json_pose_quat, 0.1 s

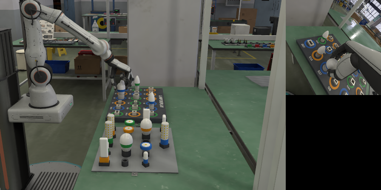R 491 173 103, 0 0 -100, 88 47 0, 46, tips 22 33 177, 34 100 178, 8 101 178, -14 60 80, -31 60 73. Base. Camera 678 -1632 662, -3 95 -32, 100 3 1
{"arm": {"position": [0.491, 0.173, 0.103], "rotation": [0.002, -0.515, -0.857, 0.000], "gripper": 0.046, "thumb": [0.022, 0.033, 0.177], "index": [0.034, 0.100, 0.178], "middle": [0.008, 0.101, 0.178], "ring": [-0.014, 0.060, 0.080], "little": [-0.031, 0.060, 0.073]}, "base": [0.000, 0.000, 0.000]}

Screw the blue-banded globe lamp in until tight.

{"arm": {"position": [0.490, 0.172, 0.102], "rotation": [0.000, -0.564, -0.826, 0.004], "gripper": 0.032, "thumb": [0.023, 0.054, 0.172], "index": [0.032, 0.088, 0.176], "middle": [0.008, 0.089, 0.175], "ring": [-0.014, 0.060, 0.079]}}
